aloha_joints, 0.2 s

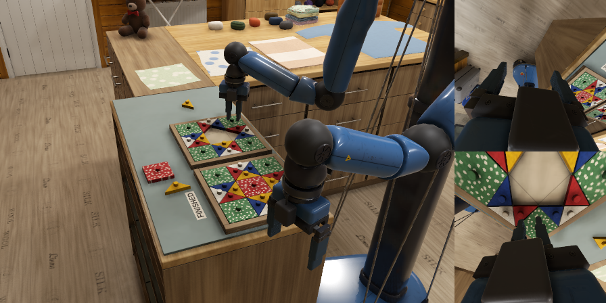R joints 57 0 114 0 -113 -95, 269 -503 949, 0 -1 -100, 61 -79 1, 23. L joints -10 39 76 0 -114 10, 631 119 1052, 0 0 -100, 0 -100 0, 94. Torso joints 776. Base. Camera 1080 471 1610, -53 -66 -54, -78 62 2
[-0.176, 0.674, 1.318, -0.001, -1.992, 0.174, 1.00, 0.987, 0.001, 1.985, -0.007, -1.981, -1.650, 0.25, 0.776, 0.000, 0.000, 0.000]

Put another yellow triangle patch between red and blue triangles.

[-0.177, 0.675, 1.317, -0.002, -1.992, 0.175, 1.00, 1.052, 0.137, 1.825, -0.012, -1.964, -1.671, 0.25, 0.776, 0.000, 0.000, 0.000]
